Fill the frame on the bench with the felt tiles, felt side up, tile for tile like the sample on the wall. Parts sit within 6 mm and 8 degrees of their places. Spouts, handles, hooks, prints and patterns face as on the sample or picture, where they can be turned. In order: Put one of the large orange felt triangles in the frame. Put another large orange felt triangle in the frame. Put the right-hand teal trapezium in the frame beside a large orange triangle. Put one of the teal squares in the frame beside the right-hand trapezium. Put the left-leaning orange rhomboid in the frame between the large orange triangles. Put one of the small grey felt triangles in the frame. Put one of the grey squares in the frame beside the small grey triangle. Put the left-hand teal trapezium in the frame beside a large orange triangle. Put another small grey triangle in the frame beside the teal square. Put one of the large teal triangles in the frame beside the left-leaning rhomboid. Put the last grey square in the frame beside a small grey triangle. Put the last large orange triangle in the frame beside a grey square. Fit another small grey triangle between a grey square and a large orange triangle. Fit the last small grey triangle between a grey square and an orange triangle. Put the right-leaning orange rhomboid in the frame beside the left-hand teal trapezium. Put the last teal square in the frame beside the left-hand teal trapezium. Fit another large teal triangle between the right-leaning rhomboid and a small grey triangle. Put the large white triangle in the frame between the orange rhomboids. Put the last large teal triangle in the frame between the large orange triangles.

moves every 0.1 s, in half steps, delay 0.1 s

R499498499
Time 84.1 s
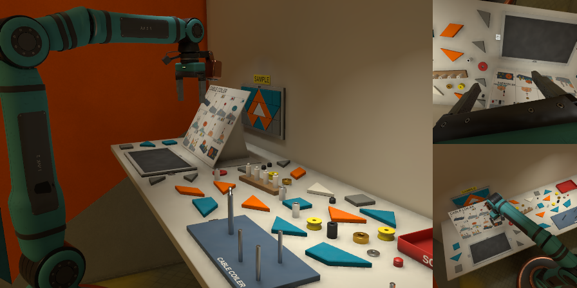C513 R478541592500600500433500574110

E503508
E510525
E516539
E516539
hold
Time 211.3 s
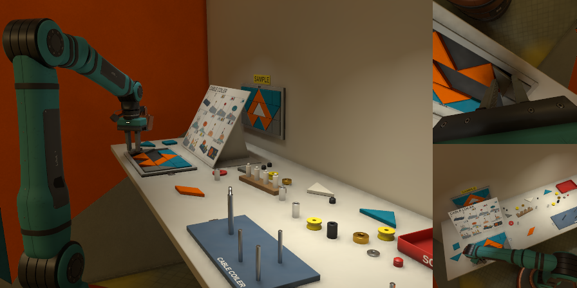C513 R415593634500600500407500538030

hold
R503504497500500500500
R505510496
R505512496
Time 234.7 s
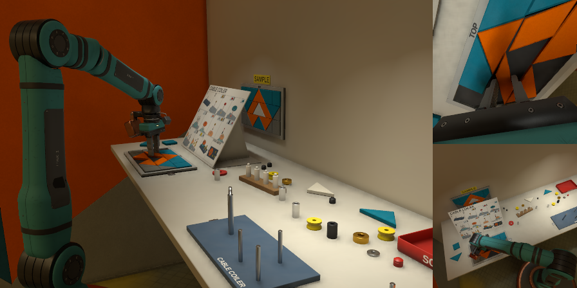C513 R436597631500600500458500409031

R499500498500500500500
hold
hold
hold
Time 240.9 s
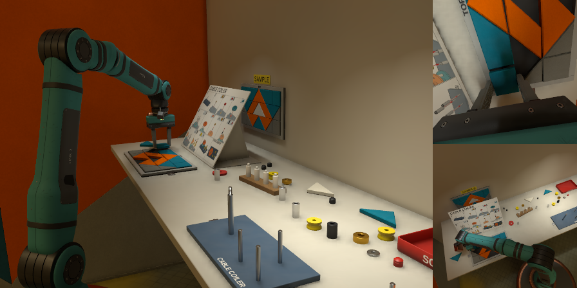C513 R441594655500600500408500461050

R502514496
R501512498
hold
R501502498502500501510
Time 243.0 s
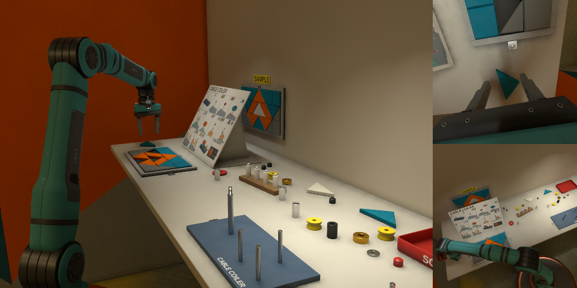C513 R422585682500600499412500453064

R472542535502496501500
R487542516
R496528503
hold
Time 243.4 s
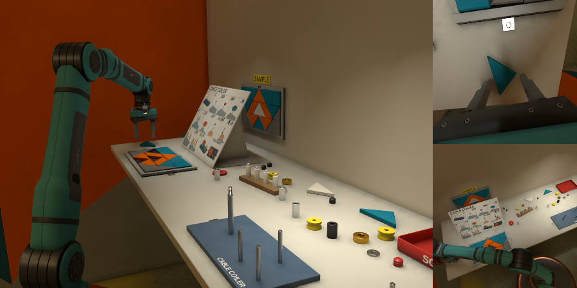C513 R417593689500600500413500451064

R501500498
R501498498
hold
R499500497
R499508497
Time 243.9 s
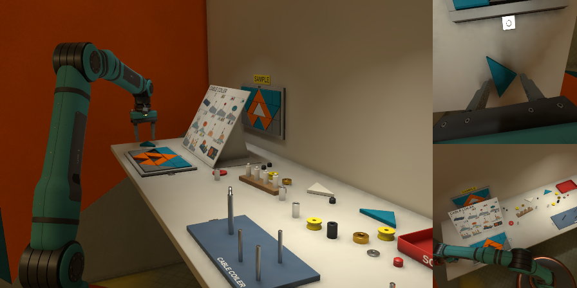C513 R417594689500600500413500451064

R500518496500500500496
R500522496
R500520496500500500496
R499512497500500500496
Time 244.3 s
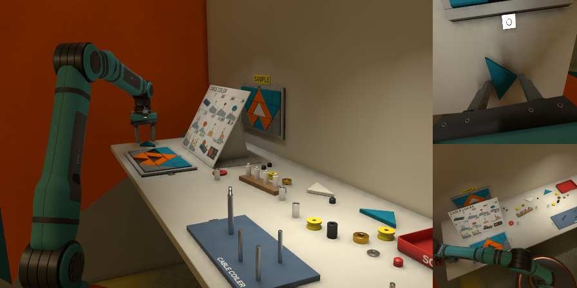C513 R417597689500600500413500451060

R499506497500500500496
R499502497500500500496
hold
R499500497500500500496
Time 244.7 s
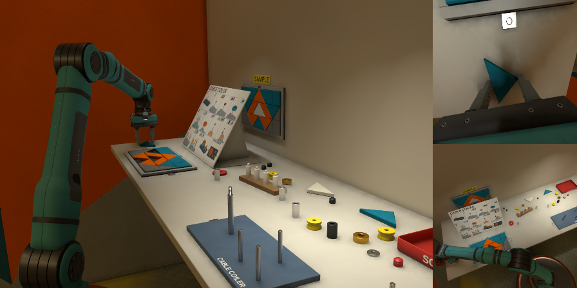C513 R417599688500600500413500451054

R499500497500500500496
R499500497500500500506
R499496497500500500506
R498480499500500500506
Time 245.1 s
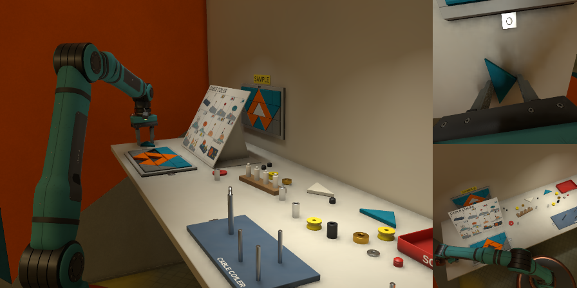C513 R417599688500600500413500451050

R500458496500500500506
R505430482502502501506
R511420460502502501506
R522436428500506500506
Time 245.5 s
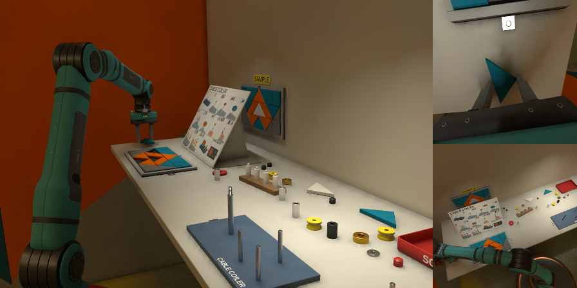C513 R417593688500600500413500451048

R529464397500508500500
R538486375500510500506
R539494365500510500500
R541496362498510499506
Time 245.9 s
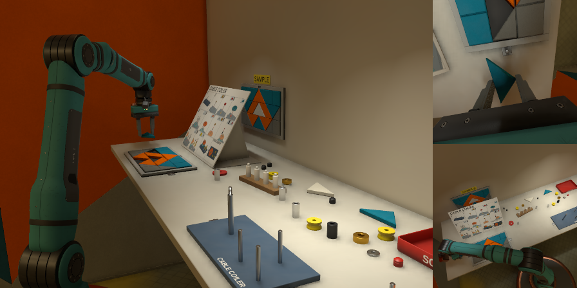C513 R421586673499600500411500455046

R538498367498510499500
R534510386499508497506
R526522409500506500500
R516536444500504500506
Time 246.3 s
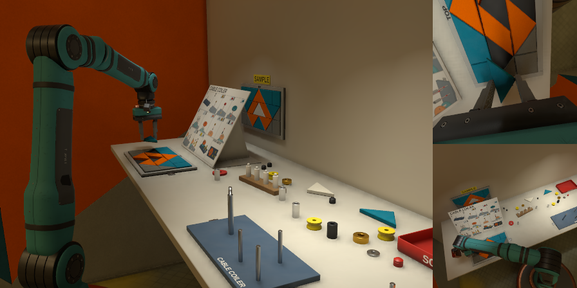C513 R428586651500600500408500460044

R508542471
R503532488
R502516496500500500506
hold
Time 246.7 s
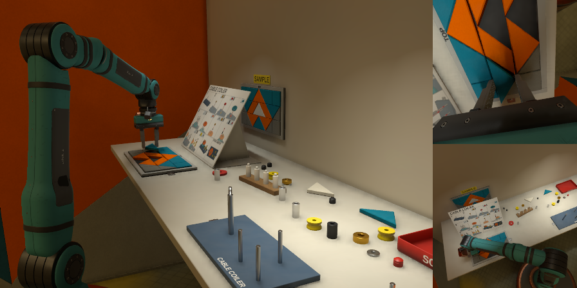C513 R430593644500600500408500462043

hold
R503498499500502500500
R505502498500504500500
R507506499501504498506
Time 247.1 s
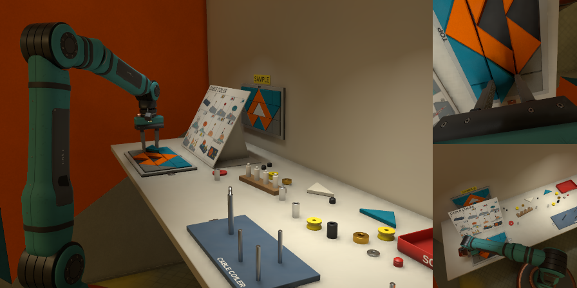C513 R431593644500600500407500462043

R505508498501504498500
R503506499
R501506498
R501504498
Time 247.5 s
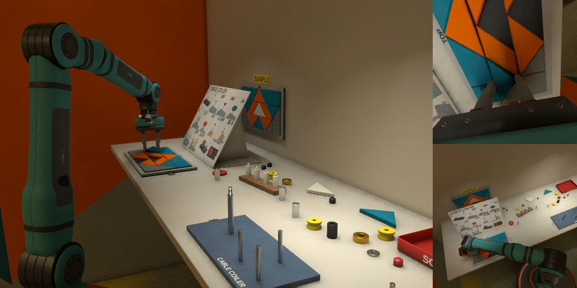C513 R432595644500600500407501464042

R499504497499500502516
hold
hold
hold
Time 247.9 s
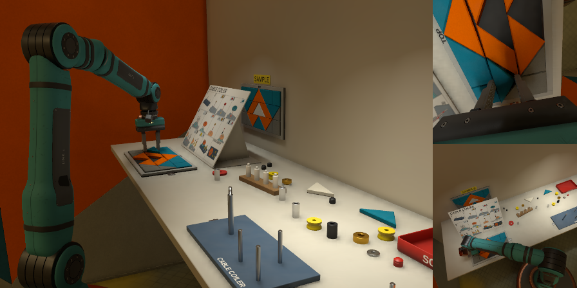C513 R432595644500600500407500464042

R501500498500500500500
hold
hold
hold
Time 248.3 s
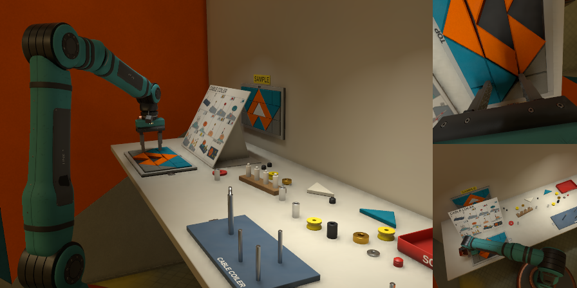C513 R432596644500600500407500464058

hold
hold
R500496496
hold
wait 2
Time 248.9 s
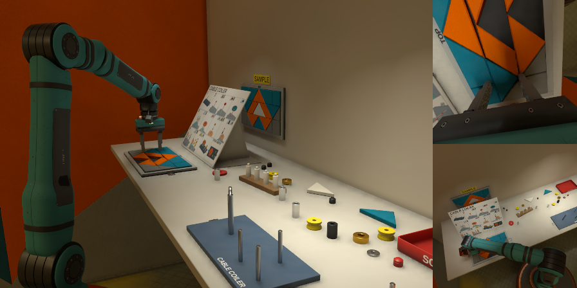C513 R432596644500600500407500464058

R499478497
R500454494
R507420481
R519398462500502500506
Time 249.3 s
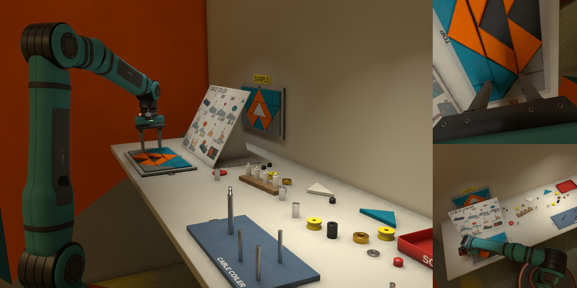C513 R432592643500600500407500464058

R537388433
R553396405500502500500
R570424381500504500500
R581452370
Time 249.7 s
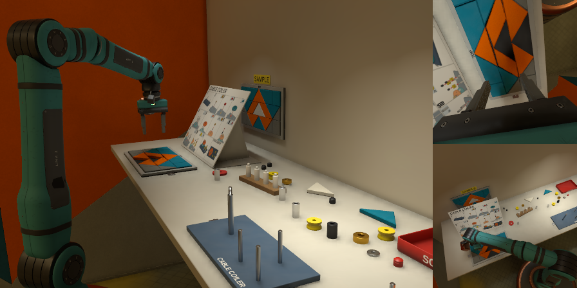C513 R438574632500600500406500465064

R588478366500504500500
R591490365500504500500
R595498364498504499500
R599500367499504497500
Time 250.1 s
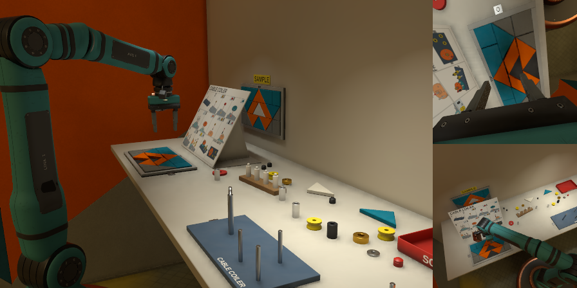C513 R453570609499600501405500468064

R603500370499504497500
R606500373499504497500
R610500376498504499500
R614500381498504499500
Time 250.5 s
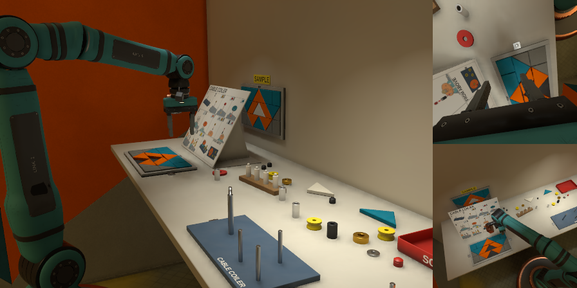C513 R471570587500600501405500470064

R618500384498504499500
R621498386499506498500
R623498389
R625500393499504498500
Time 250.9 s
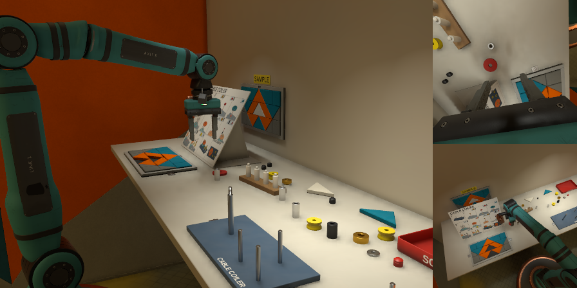C513 R491570568499600501404500472064

R629502397498504499500
R633500402498504499500
R636500404498504499500
R638500408499504498500
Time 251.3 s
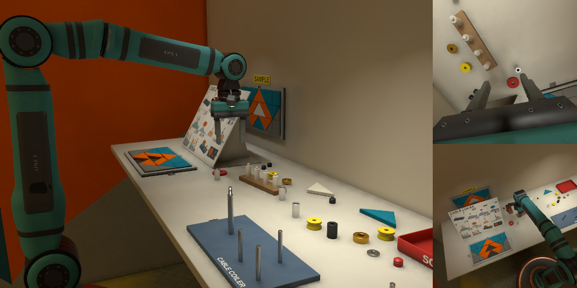C513 R513570551499600501403500475064

R640500412499504498500
R643502416499504498500
R645506420498504500500
R645516426498504500500
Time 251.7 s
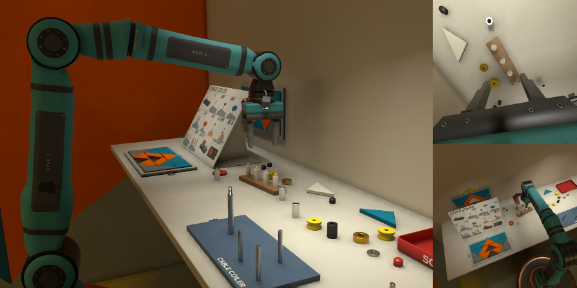C513 R537570536500600501403500477064

R641540432499504498500
R633566440498504498500
R613592451498504498500
R590604462
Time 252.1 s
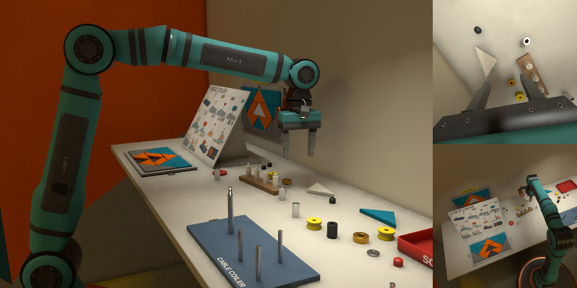C513 R561577524500600501402500480064

R556594477
R527572489
R509538498
R500516500
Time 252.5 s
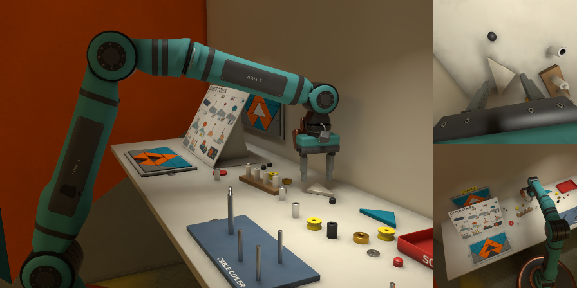C513 R570592520500600500402500480064

hold
hold
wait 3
R497496504
hold
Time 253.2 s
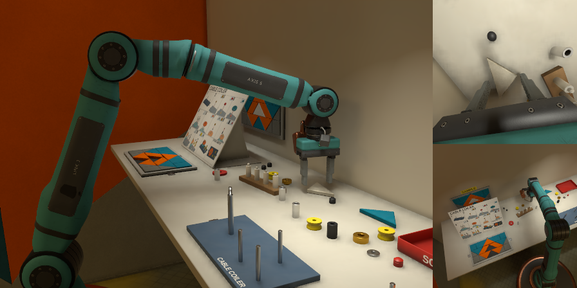C513 R571594520500600500402500480064

hold
hold
hold
R496508501
R496520501500500500496
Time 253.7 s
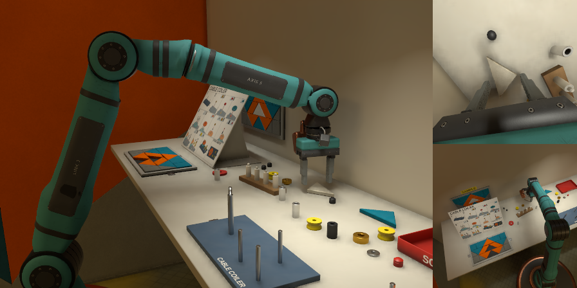C513 R571594521500600500402500480064

R496526501
R498522502500500500496
R496514499
R496506499500500500496
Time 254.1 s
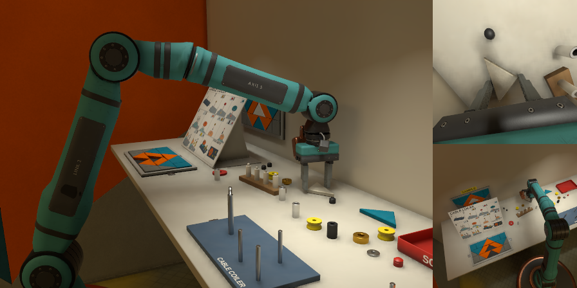C513 R570598521500600500402500480057

R498502500
R498500500500500500496
hold
R498500500500500500496
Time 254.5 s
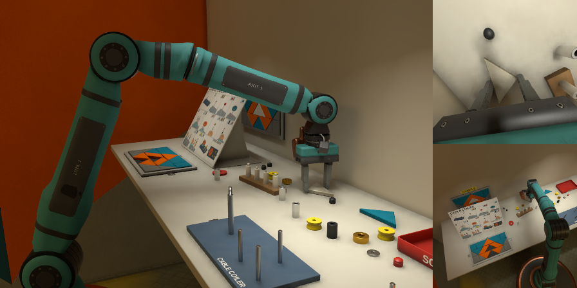C513 R570598521500600500402500480053

hold
R498498500500500500496
R498482500
R494460501500502500496
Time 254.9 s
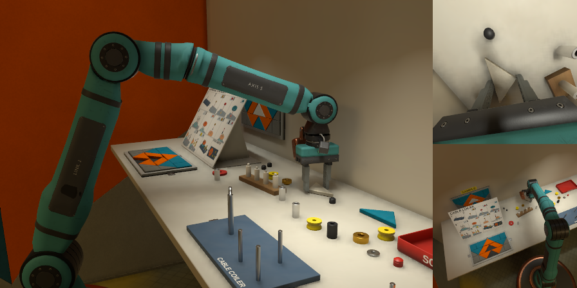C513 R570598521500600500402500480050

R480424508500510500500
R460396519498522500496
R429384534498540500500
R402390546500554500496
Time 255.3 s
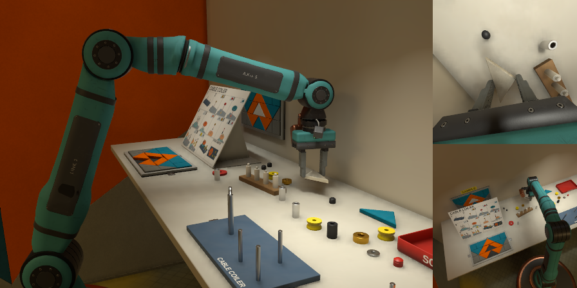C513 R567586523500600500401500488047

R381410560500568500500
R366434569500576500496
R361462575500582500500
R358482578502584500506
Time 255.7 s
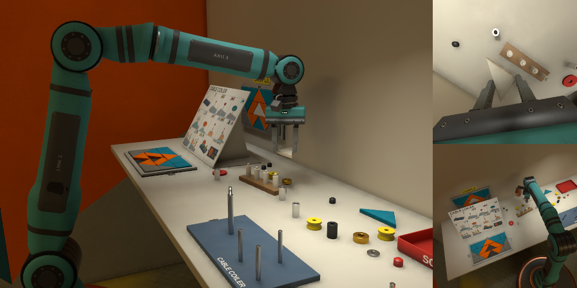C513 R546572533500600499404500528045

R357494582502584499500
R357498585503584501506
R360498589501586502500
R361498591501586501500
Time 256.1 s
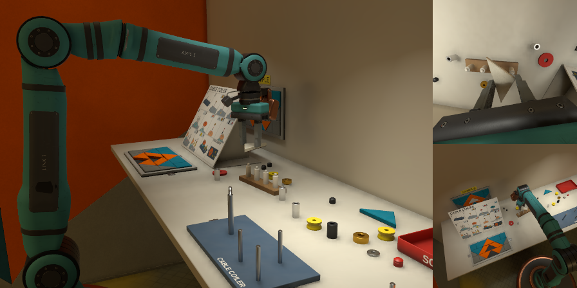C513 R522571547500600500430501571044

R365498594500586500506
R365496595500586500500
R366496599502586501500
R368498601502586501500
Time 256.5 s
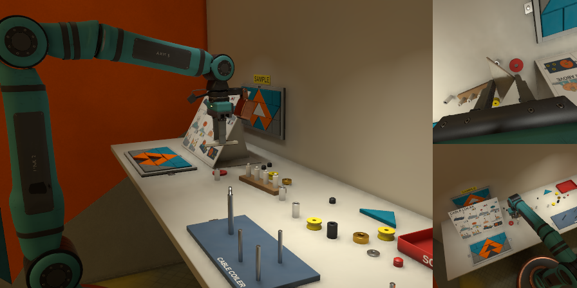C513 R499571563501600499474501597043

R373498605502584500506
R374498605502584500500
R378498609502584502500
R378498612502586502500
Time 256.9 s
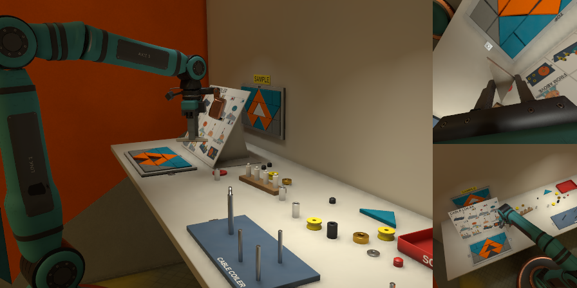C513 R477571581501600499524500597042

R381502613501586502500
R381508615501586502500
R389532613501582502500
R398558608501576502500
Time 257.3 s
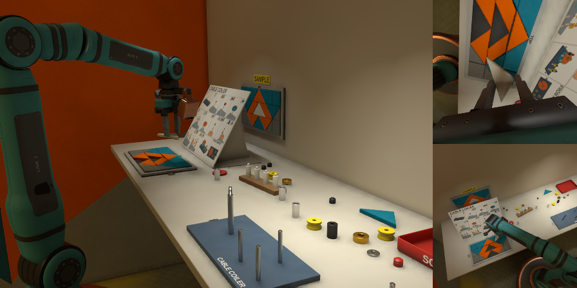C513 R457572600501600499569500573042

R414586595501566501500
R431600576502552501500
R458592547502534501500
R479570523
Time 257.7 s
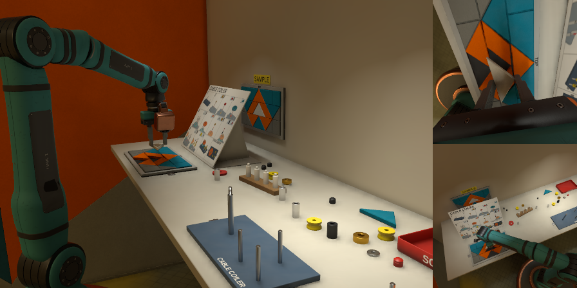C513 R442586616500600499591500542042

R494540508
hold
hold
hold
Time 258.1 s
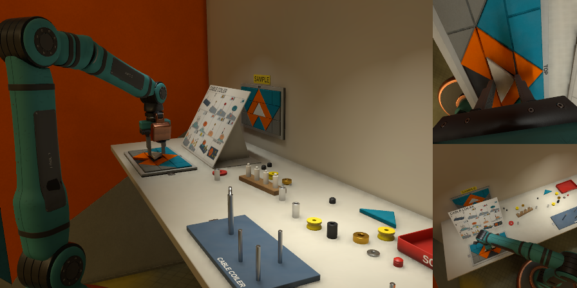C513 R441593618500600500592500538042

R501498498
hold
R502498496
R502498496
R502498496
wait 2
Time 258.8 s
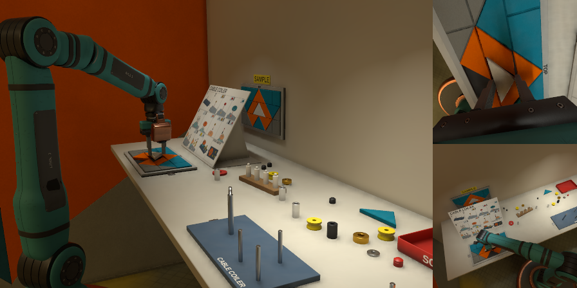C513 R441593618500600500592500538042

R498504495
R496508494
R496510494
R498508495502498501500
R498508495
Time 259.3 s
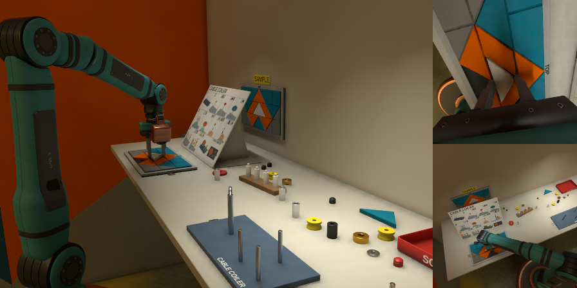C513 R441595617500600500592500538043

R499508497500498500515
R499504497
hold
hold
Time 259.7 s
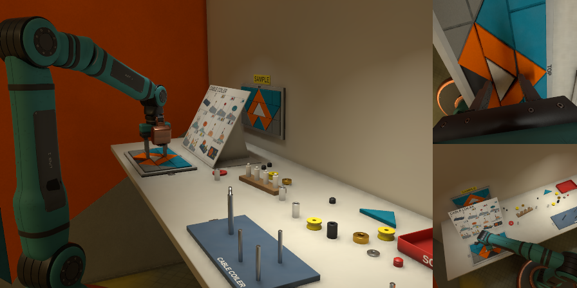C513 R441596617500600500592500539058

hold
hold
R499478497
R502456496
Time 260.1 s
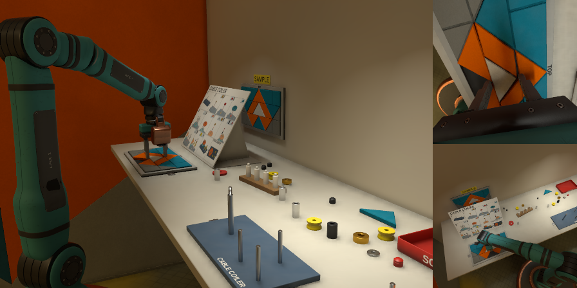C513 R441596617500600500592500539058

R512422488
R529404473500500500507
R556412446
R581436422
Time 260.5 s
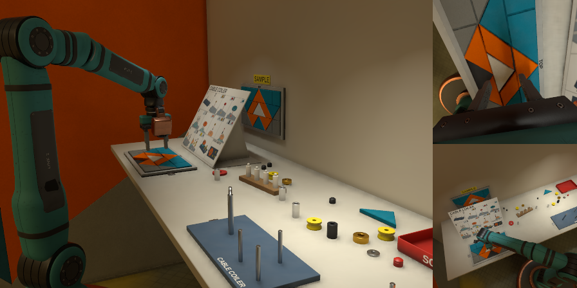C513 R443586615500600500592500539065

R602466404
R612484396
R618496392
R619498390
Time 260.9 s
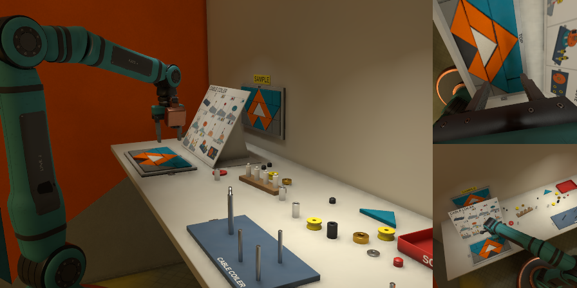C513 R458578601499600500592501539065

R619500390499498497500
R617500389
R617500390
R618500390
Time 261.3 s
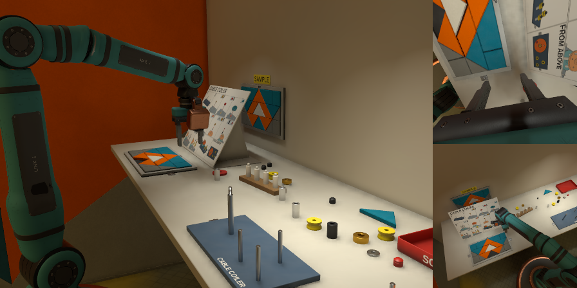C513 R479577583499600500592501540065

R618500390
R619500388
R619500388
R619500388498498499500
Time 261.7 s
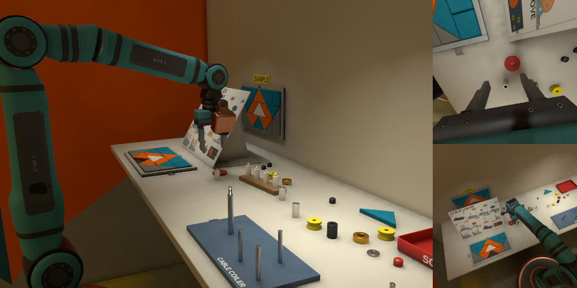C513 R499577564499600501592500540065

R618500390
R618500391
R619500391
R619500391
